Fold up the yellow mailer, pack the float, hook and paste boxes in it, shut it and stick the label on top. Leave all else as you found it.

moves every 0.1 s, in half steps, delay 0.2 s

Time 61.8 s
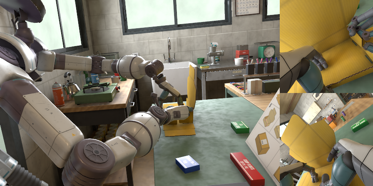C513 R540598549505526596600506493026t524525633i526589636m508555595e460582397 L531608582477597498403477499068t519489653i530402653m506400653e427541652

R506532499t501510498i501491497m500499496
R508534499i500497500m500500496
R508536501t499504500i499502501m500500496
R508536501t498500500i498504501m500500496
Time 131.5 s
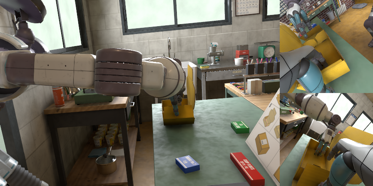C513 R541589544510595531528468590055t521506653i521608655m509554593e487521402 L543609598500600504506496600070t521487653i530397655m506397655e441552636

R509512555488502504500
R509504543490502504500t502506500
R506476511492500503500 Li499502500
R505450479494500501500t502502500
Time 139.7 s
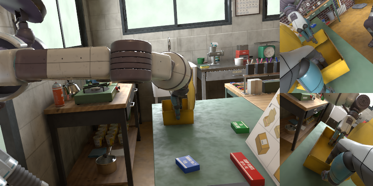C513 R540602544500600500511500599006t522542652i523583655m509554586e494518420 L543609598500600504506496600071t521487653i530396655m506397654e441552636

Lm499500500
hold
R504504501 Li500501500
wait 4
R503506495 Li500501501
R503506493 Lm500499501
R503506493500500502500
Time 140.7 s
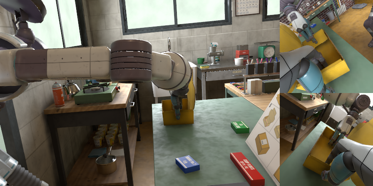C513 R540602544500600500511500599006t522542652i523582655m509554586e494518420 L543609598500600504506496600070t521487653i530397654m506397654e441552636

L501536506
hold
hold
hold
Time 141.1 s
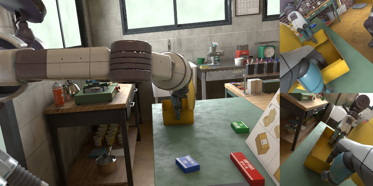C513 R540602543500600500511500599006t522542652i523584655m509554586e494518419 L543609598500600504506496600071t521487653i530396654m506396654e441552636

R504504501
Li499502501m499500501
hold
hold
Lm500499501
Li500502501
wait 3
R503506495
L501536506i500502500
R503506495
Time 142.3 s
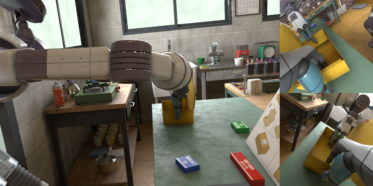C513 R540602543500600500511500599006t522542652i523583655m509554586e494518420 L543609598500600503506497600071t521487653i530397655m506397655e441552636

hold
hold
hold
hold
hold
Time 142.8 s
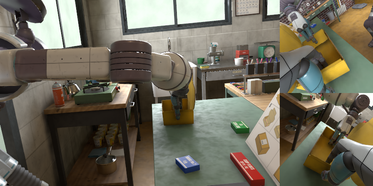C513 R540602543500600500511500599006t522542652i523584655m509554586e494518419 L543609598500600504506496600071t521487653i530396655m506397655e440552636

hold
R504508497
R504512497 Li499503500
R504518497
R504522497
R504526497t500501499
R503530495
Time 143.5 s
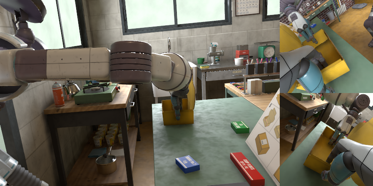C513 R540603543500600500511500599006t522542652i523583655m509554586e494519419 L543609598500600504506496600070t521487653i530397654m506397654e440552636

R503534495m500500501
R503538493
R503542493 Li500503501
R503546491t500501500i501493499 Lm501499501
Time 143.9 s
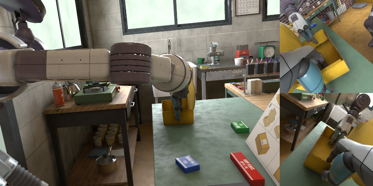C513 R540604544501600501511499599004t522543651i523580654m509555583e494520420 L543609598500600504506496600071t521487653i529396654m505397654e440552636

R503548491t500503500i501493499m500499504 L503536506
R502550489t500504499i501492498m500499504 Li501504500m501499500
R502550489t500506499i501491498
Rt500508498i501491498m500499505 Lm501499500
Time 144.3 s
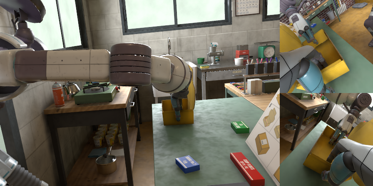C513 R540605544501600500511499599005t522542652i524578654m509556580e494521420 L543609598500600504505496600071t521487653i529396655m505396655e440552636

Ri501491498m500498505
Rt501510497i502490497m500498504
Rt501511497i502489497
R502548488t501512497i502489497m500498503 Li501504501
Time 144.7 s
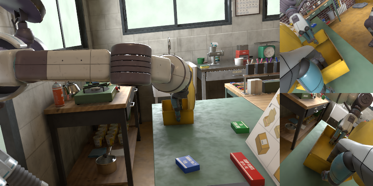C513 R540605544501600499511500599004t522542652i524575654m509557578e494521421 L543609598500600504505496600071t521487653i530397654m506397654e440552636

R502552488t501513496i502488496
R502556488
R502558486t501515496i502487496m500498503
R502560486 L503538506
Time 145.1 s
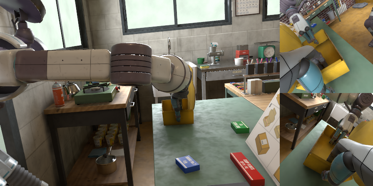C513 R540605544502600499511501599003t522542652i524573653m509557578e494521422 L543609598500600504505496600071t521487653i530397655m506396654e440552636

Rt501517495i502487496m500498502
R502562486 Lm500500501
hold
R501562484
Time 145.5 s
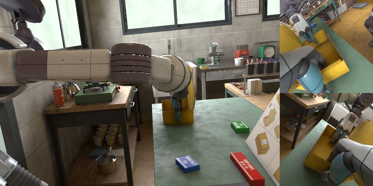C513 R540606545502600498511501599003t522541652i524571653m509557577e494521422 L542609598500600504505496600071t521487653i529397655m506396654e440552636

hold
Lm499499500
R501564484
Li502504501
hold
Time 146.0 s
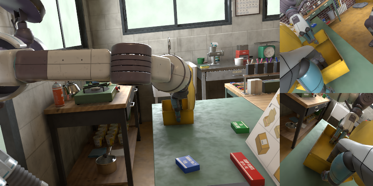C513 R540606545502600498511502599003t522541652i525571653m509557576e494521423 L542609598501600504505496600070t521487653i529397655m506397655e440552636

hold
R501554484t501512497i501493498m500499502
R501544484t500503499i500498499m500500501 Lm500501500
R501534484t500499500i500501500
R501524484 Li502504500
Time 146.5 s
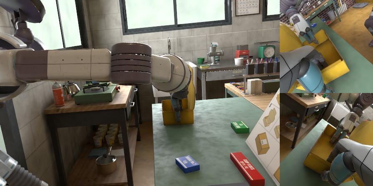C513 R540606545502600497511502599003t522541653i525571653m509557577e494521423 L542609598500600504505496600071t521487653i529397655m505396655e440552636

R501514484507502503500t500499500
R502506486511502502500 Li501504500
R502504488520502501500t500497500i500500499m500499501
R502502489530500499500t500497500e476544443
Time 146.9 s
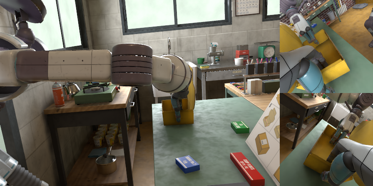C513 R540605544501600499511501599008t522539653i524576654m509558577e494522420 L543609598500600503505497600070t521487653i531397654m506397654e441552636

R503502491536500498500t500497500m500498502e472556440
R503502493540502497500i500496499e466572439 Li500503501m500499501
R503500495540502497500i501495498
R505502495536500498500t500498500i500497499m500499502 Li500502501m500498501
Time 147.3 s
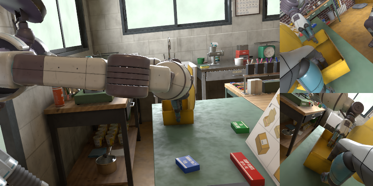C513 R540604543502598519510481598011t521536653i523579654m509557579e489532409 L543609598500600504505496600069t521487653i531398654m506398654e441552636

R506512497524500498500t500497501i500501500m500499506
R506526499i499503501m500500507 Li499502501m500498500
R506532501i499504501m499501506
R506542501t500499500i499504501m499501507
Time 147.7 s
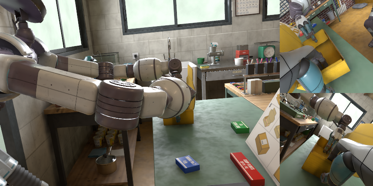C513 R539604543504593538510462592012t521534653i523579653m509555581e484543403 L543609598500600504505496600070t521487653i531397655m506398654e441552636

R507552503m499501508e497520507
R505558505497500505500t500503500m500498511 L503540508m500501500
R506546509487500506500t500504499i500497499m500497507 Li501501500
R506534511475500508500t501511498i502490498m500498504 L505542507i501500500
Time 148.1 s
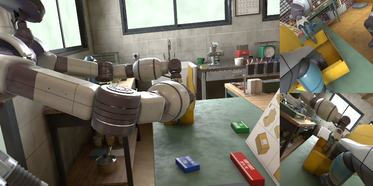C513 R540605543507591540509459591018t521533653i523584655m508557586e482546403 L542609598500600504505496600070t521487653i529398655m506396654e441552636

R507526515471500509500t502518495i503482495m500499500 L506542509
R507518517471500511500t502517495i503484495m500500497
R506516511473500509500t501512496i502486496m500501497e527446542 Li501499501
R505516507475498506500t501514495i502486495m500501498e523450539
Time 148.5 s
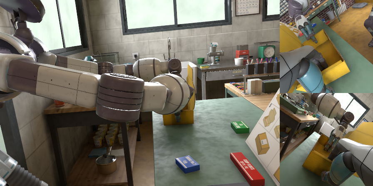C513 R540605543506595529510470595002t522544651i524577653m509554584e487537406 L543609598500600504505496600070t521487653i529398654m506397654e441552636

R505516505477498506500t501516495i502485496m500501498 Li501499501
R505516503479500506500t501516495 L501538508
R504516501479500506500i502487496
R504514499481500505500t501517494i502488496
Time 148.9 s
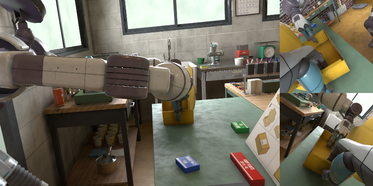C513 R540605543502599511511489599000t522545651i525572652m509555578e492524415 L543609598500600504506496600071t521487653i530397654m506396654e441552636

R504514499486500502500i502487496 Lm499501501
R504514499m500500501
Rt502516494i503485495 Lm499502501
hold
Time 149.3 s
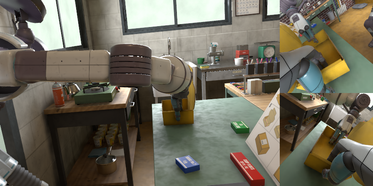C513 R540605543501600501512499599000t522547651i524571653m509556578e493520419 L543609598500600504505496600071t521487653i530396654m506396654e440552636

R504516499
R504520499
R504526499
R504532499
R504538497
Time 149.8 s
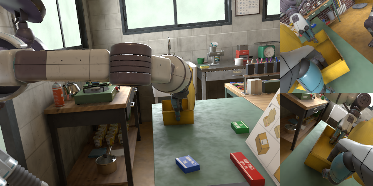C513 R540605543501600501512499599000t523548651i525571653m509556578e494520419 L543609598500600504506496600071t521487653i530397655m506396655e440552636

R504542497
R504546497
R504550497
R504550497
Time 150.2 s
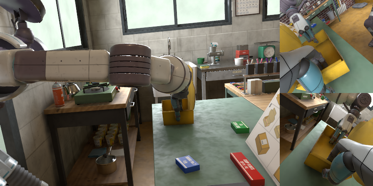C513 R540605543502600501512499599000t523547651i526571653m509556577e494521419 L543609598501600504505496600070t521487653i530397655m505397655e440552636

R504552497
Lm500501500
R503552495 Li502499501
R503554495
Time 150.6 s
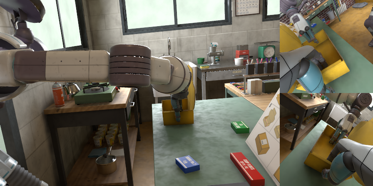C513 R540606543502600501511499599000t523546651i526570652m509557575e494521420 L542609598501600504505496600070t521487653i529397655m505397655e440552636

hold
Li502499501m501501500
hold
hold
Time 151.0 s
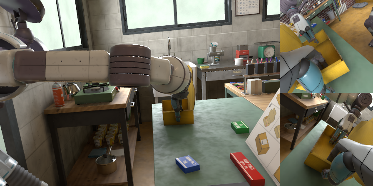C513 R540606543502600500511499599000t523546651i526570652m509557575e494521420 L542609598501600504505496600070t521487653i529397655m505397655e440552636

hold
Lm500499500
hold
hold
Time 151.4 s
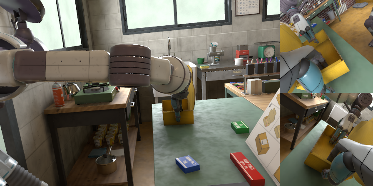C513 R540606543502600500511499599000t523546651i526570652m509557575e494521420 L542609598500600504505496600070t521487653i529397655m506397655e440552636

R503546495t501512497i501491497m500500502
R503540495t500503499i500498499m500500501
R503534495t500499500i500501500 Li503500500
R503526495
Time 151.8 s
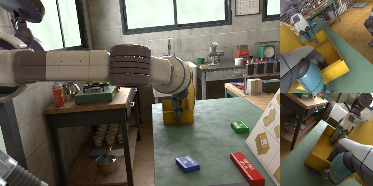C513 R540606543502600500511500599000t522546651i526570652m509557575e494521420 L542609598500600504505496600071t521487653i530397655m506397655e440552636

R503512493t500500499i500501500
R503496493i500501500 Lm499500500
R503472495t500495500i499504500m500499502e498484490 Li501501501
R504448499t500492502i499508501m500498506e498470490
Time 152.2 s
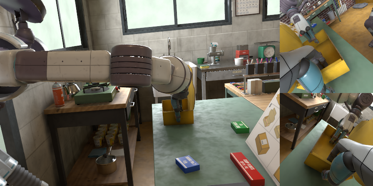C513 R540606543501600499511501599001t522544651i525573653m509557576e494521419 L543609598500600504505496600071t521487653i531396654m507397654e440552636

R504426501t500491502i498509501m500499507e499462492 Li500501501
R503426504t499494501i498508501m500498510e496464490 L499536504m499499501
R503454504t499496501i499502501m500499509e497476492 Li499500501
Rm500500508 Lm500499501
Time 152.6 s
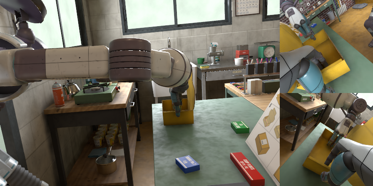C513 R540593542501600500512500599013t522536653i524583654m509555583e493514417 L543609598500600504505496600070t521487653i531397654m506397654e441552636

Rm500500503
Rm500500502
hold
hold
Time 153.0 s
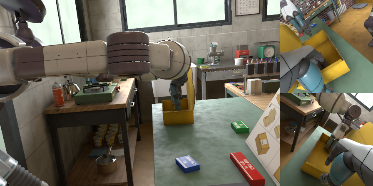C513 R540589542501600500512500599016t521533653i523583655m509554591e493513417 L543609598500600504505496600070t521487653i531397655m505397654e441552636

Rm500500501 Li499501501
hold
Lm501498501
hold
Lm501498500
Li499501500
Rt500499500i500502500m500500501
Rt500489502i500514502m499502513
Rt500474502i502527502m498512538 L501536506
Rt500462499i502536499m497547555 Li499501501
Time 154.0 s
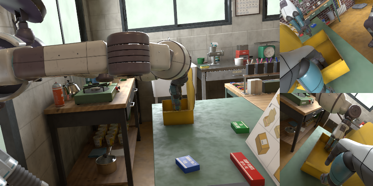C513 R540589542500600500512500599016t521533653i523584655m509554593e493513417 L543609598500600504506496600071t521487653i530397655m506397654e441552636

Rt501469498i506530497m498571544
Rt500479496i505518496m499560519
Ri504507498m500529502
Rm500510499
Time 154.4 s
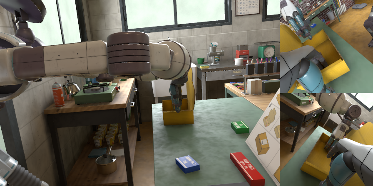C513 R540589542500600500512500599094t521496654i526623655m506599652e493513417 L543609598500600504506496600071t521487653i530396655m506396654e441552636

Rt500498500
Lm500500501
Li499501500
hold
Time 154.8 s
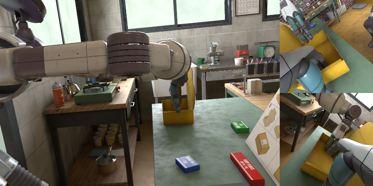C513 R540589542500600500512500599119t521486652i530630653m505630654e493513417 L543609598500600504506496600071t521487653i530397655m506396654e441552636

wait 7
Li499501501
hold
hold
Lm499499501
hold
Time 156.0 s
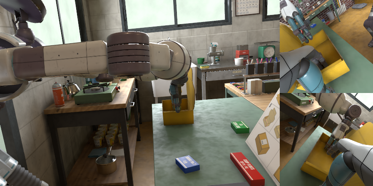C513 R540589542500600500512500599119t521486652i530630653m505630654e493513417 L543609598500600504506496600071t521487653i530397654m506396654e441552636

hold
hold
hold
hold
hold
hold
hold
hold
Li500501500m500499500
hold
hold
Lm500500501
hold
hold
hold
hold
hold
hold
hold
hold
Li500501501
hold
hold
hold
hold
Lm499500501
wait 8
Lm499499501
hold
Li499500501
hold
hold
Lm499499500
hold
hold
Li500501500
hold
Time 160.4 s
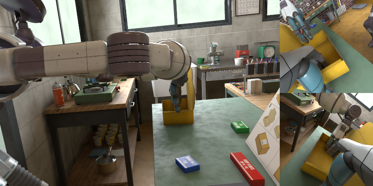C513 R540589542500600500512500599119t521486652i530630653m505630654e493513417 L543609598500600504506496600071t521487653i529397655m505396655e441552636

Lm501500500
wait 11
Lm501500501
hold
hold
hold
Lm500500501
hold
hold
Li499500501
hold
hold
hold
Li499500500
hold
hold
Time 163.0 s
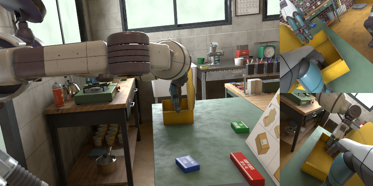C513 R540589542500600500512500599119t521486652i530630653m505630654e493513417 L543609598500600504506496600070t521487653i530397655m506397655e441552636

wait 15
Li498500501
hold
hold
Lm501500500
Li499500500
hold
hold
hold
hold
hold
hold
hold
hold
hold
hold
Lm500500501
hold
hold
Li500501501
hold
hold
Lm499500500
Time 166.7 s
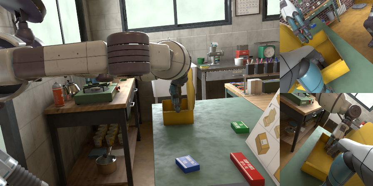C513 R540589542500600500512500599119t521486652i530630653m505630654e493513417 L543609598500600504506496600070t521487653i530397655m506397655e441552636

hold
hold
hold
hold
Lm500499500
hold
Li499500500
hold
hold
Li500501500
hold
Lm500499501
hold
Li499501501
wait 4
Lm500499502
Li500501502
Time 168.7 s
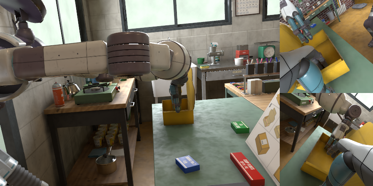C513 R540589542500600500512500599119t521486652i530630653m505630654e493513417 L543609598500600504506496600071t521487653i530397654m506397654e441552636

hold
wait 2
Li499501500m500499500
hold
L501536506
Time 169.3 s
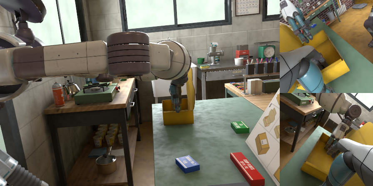C513 R540589542500600500512500599119t521486652i530630653m505630654e493513417 L543609598500600504506496600071t521487653i530397655m506397655e441552636

Li499501500
hold
Li500501500
hold
hold
Li499501500m500499500
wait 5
Li499502501
Lm500499501
hold
hold
Li500503500
hold
hold
L501534506
R503500493500502500500t500507501i500494501m500498500 L501530506t500502500i499500501m500497501
R497484456504516497500t500510501i500490501m500494500 L501520506m500496501
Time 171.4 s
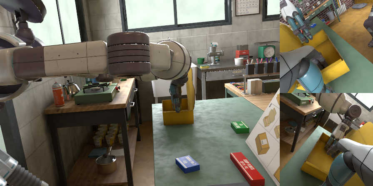C513 R540589542500600500512500599119t521486652i530630653m505630654e493513417 L543609598500600504506496600070t521487653i530397654m506397654e441552636

R492466416505528495500t500512501i500489501m500491500e460458403 L501506506i499500501
R489456394507534493500t500510500i500490500m500490500e445450386 L500490502
R485454395507536491500t500510500i500490500m500490500e440456392 L500472500
R485452399507536491500t500510500i500489500m500490500e434464397 L500448500i500500499
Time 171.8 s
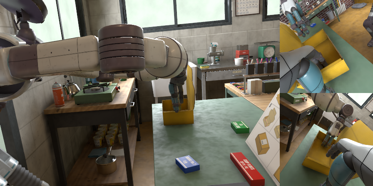C513 R539584531503600502525497597102t522498653i530618655m505623654e489508406 L543609599499600506506494600075t521489653i530395655m506394655e440552637

R485458399507534493500i500489500m500489500e431482402 L498434502m500501500
R492460400507534493500t500506500i500495500m500489500e430492408 L501418504502498500500i501499500
R499476399505536495500t500504500i500496500m500495500e434504420 L495428509500494500500t500498500i501502500m500502499
R519488404504536497500t500504500m500495500e443510436 L495438529496488499500t500495500i500505500m500505499
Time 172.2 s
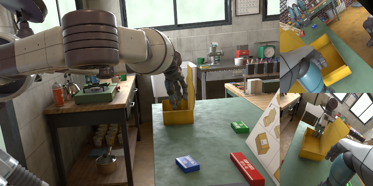C513 R536573507512599507552488585075t522510653i530603654m506607654e471501378 L543595599500600509505491599074t521489653i529396654m506394655e441545639

R533504407502534502500t500501500i500499500m500499500e453514451 L490454552494482499500i500505500m500505500
R546520409501534504500t500507500i500495500m500497500e466516467 L484476578492474499500t500496500i500504500m500505500
R556524410501534504500t500501500i500499500e473512474 L483484592489468498500t500499500i500501500m500501500
R558528409501534504500t500504500i500498500 L479490597489468498500t500493500i500505500m500502500
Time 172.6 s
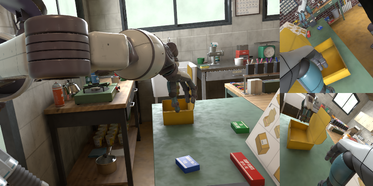C513 R542573486514599506572486568068t522514653i530601655m506603654e460504367 L541584609500600505492495600064t522485653i530401655m506399655e434542646

R558528409499536504500t500499500i500502500m500499500 L479490595489468498500t500499500i500501500e442498544
R558528407499536504500 L479486595489466498500t500498500i500502500m500502500e442494542
R560528409501536504500 L479488595489466498500t500501500i500498500e441496538
R558530409501536504500 L479492597489468498500e445498533
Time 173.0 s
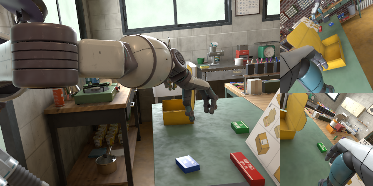C513 R554578466512599503587488547065t522516653i530601655m506602654e456506363 L536581629501600498468503595059t522482653i530403655m506401654e422541656

R558528409501536504500 L482490588491470497500e452494530
R558530407501536504500 L488496553496482499500
R560528407498536502500
R560530407498534502500
